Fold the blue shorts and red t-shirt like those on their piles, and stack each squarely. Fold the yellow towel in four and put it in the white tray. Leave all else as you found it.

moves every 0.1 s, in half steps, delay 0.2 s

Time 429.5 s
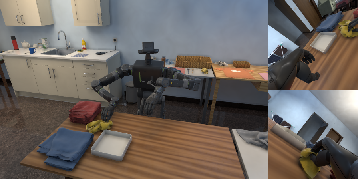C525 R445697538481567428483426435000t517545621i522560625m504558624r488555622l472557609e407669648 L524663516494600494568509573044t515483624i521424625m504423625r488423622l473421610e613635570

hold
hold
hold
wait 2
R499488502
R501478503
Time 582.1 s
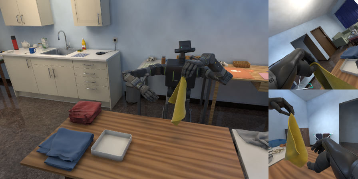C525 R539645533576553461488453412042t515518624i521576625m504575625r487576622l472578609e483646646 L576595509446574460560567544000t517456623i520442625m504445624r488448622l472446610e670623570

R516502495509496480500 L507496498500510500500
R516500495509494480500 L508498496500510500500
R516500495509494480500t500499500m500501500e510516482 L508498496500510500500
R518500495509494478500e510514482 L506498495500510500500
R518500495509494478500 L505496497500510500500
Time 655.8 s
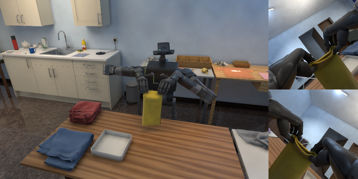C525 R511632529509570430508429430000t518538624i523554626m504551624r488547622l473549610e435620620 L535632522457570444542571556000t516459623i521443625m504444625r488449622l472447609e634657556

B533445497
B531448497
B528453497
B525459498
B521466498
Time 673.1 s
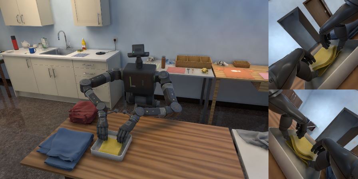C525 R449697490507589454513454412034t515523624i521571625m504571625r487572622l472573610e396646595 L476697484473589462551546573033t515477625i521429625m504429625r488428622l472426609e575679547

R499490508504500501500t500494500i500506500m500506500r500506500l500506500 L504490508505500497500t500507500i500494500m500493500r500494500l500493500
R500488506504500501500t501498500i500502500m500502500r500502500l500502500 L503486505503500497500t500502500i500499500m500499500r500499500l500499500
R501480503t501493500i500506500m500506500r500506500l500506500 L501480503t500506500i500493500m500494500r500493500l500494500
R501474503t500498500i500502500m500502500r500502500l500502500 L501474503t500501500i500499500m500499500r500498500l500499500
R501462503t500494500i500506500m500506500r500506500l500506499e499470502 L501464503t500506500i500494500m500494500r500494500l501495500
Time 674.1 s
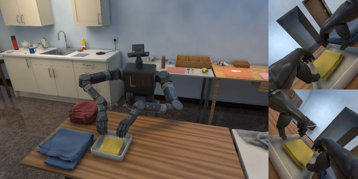C525 R449684492507589456514455412057t515511624i521583625m504583625r487583622l472586609e395634596 L477684486474589463551545573056t515488625i521418626m504418626r488417622l473416609e575673544

R501458511t500495500i500505500m500505500r500505500l501503500 L505458510495500503500t500506500i500494500m500494500r500494500l500497500
R499470510496500499500t500496500m500504500 L506470508495500503500
R500482506l500502500 L505482506
Rl500502499
Ll500499500
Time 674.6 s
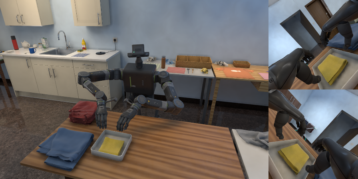C525 R448675494507588452513452413067t515506624i521588625m504588625r487588622l473589609e393631599 L478675487472587460550548572067t515494625i521412626m504412626r488411622l473412609e577670544

hold
Rl499503499 Ll500499500
R501494509t500499500i500502500m500501500r500502500l499504499 L504494508t500501500i500499500m500499500r500499500l500497499
R500488519498504499500 L514488515
R498478533498508499500t500496500i500504500m500504500r500504500l499506498 L527478527499498502500t500504500i500496500m500496500r500496500l500496498
R496468547498510499500 L540468538e540488506
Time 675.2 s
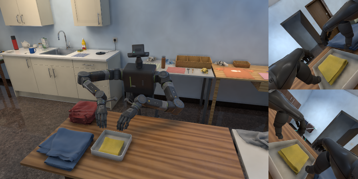C525 R449674496507587452513451414069t515505624i521589625m504589625r487590622l473590609e392630600 L479674488472587460550549572069t515495625i521411626m504411626r487410622l472409608e578670544

R495460555498512499500t500495500i500504500m500505500r500504500l500504498 L548462549497498501500t500505500i500495500m500495500r500495500l500496498
R494462559499514502500t500496500i500503500r500503500l500503499 L551460550t500504500
R496466560500514500500t500495500i500505500m500504500r500505500l500504498e485480529 L551466550500498500500t500505500i500495500m500495500r500495500l499493497
R496466560500514500500m500503500 L553468546500498500500
R496472560500514500500t500496500i500505500m500505500r500505500l500505498 L554472547t500504500i500496500m500495500r500496499l499494497
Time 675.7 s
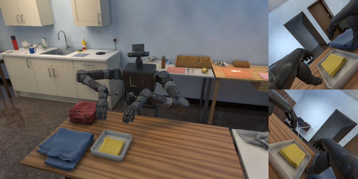C525 R447666509502587450503450413082t515498624i521595625m504595625r487595622l473595607e387627608 L491666499472587458548550572082t515502625i521405626m504405626r487404622l473407608e589668546

R498474560500514500500 L556474549500498500500l499495498
R498478558500512500500t500496500i500503500m500504500r501504500l499506497 L558478550t500504500i500497500m500496500r500496500l499494497
R498480558500512500500i500502500e493486521 L558480548501498498500e554480521
R500482559502512501500t500497500i500503500m500504500r500503500l499504498e495482517 L559482546501496498500t500503499i500497499m500497499r500496500l500495498e555478524
R500482561502514501500e496484518 L558482548m500498500e556478528
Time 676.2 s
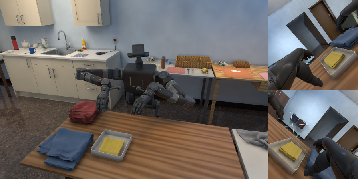C525 R446660523497586450493449414094t515492624i521601625m504601626r488602622l473599605e384625614 L505660510472586458547550572094t515508624i521399626m504399626r487398622l472402605e602665550

R500484554500512500500t500498500i500502500m500503500r500503500l500504498e495486515 L551484544502498501500t500503499i500497499m500497500r500498500l500496498
R499486542499510502500l500502499e494490511 L542486534
R498492527 L526490523r500499500
hold
hold
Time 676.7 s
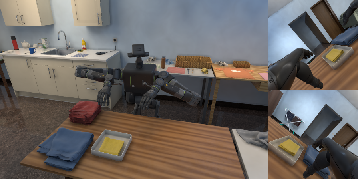C525 R446657535491586450486449415096t515490623i521602625m504604626r488605622l472603603e383622618 L516657520473586458546550573096t515511623i521396624m504396626r487395622l472397603e613660557

hold
hold
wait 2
R501496503
R503496503
hold
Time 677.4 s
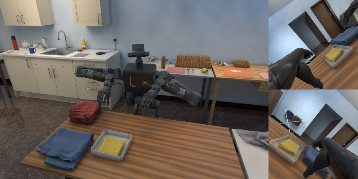C525 R445657535491586450486450415096t515490623i521602625m504604626r488605622l472603603e383622618 L517657520473587458546550573096t515511623i521396624m504396626r487395622l472397603e613660557

hold
hold
hold
hold
hold
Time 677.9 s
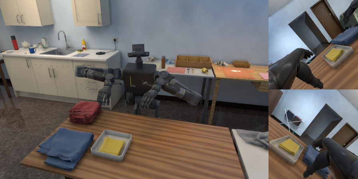C525 R446657535491586450486450415096t515490623i521602625m504604626r488605622l472603603e383621618 L517657520473587458546550573096t515511623i521396624m504396626r487395622l472397603e613660557

hold
hold
hold
hold
hold
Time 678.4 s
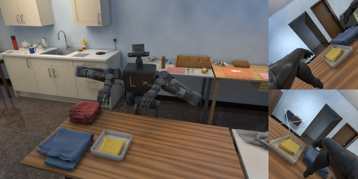C525 R446657535491586450486450415096t515490623i521602625m504604626r488605622l472603603e383621618 L517657520473587458546550573096t515511623i521396624m504396626r487395622l472397603e613660557

done
